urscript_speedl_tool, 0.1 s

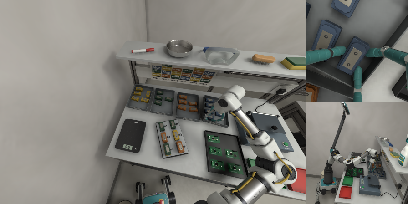R 431 717 347, 0 100 0, -27 0 -96, 36, tips 0 -28 200, 18 13 198, -19 13 198. Base. Camera 737, 0 82 57, 100 1 0

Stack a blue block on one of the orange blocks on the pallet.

speedl(in_tool([-0.021, 0.014, -0.094, 0.03, -0.01, 0.13]), a=5)
rq_move(225)
set_thumb([0.000, 0.000, 0.000])
set_index([0.000, 0.000, 0.000])
set_middle([0.000, 0.000, 0.000])
set_base([0.000, 0.000, 0.00])
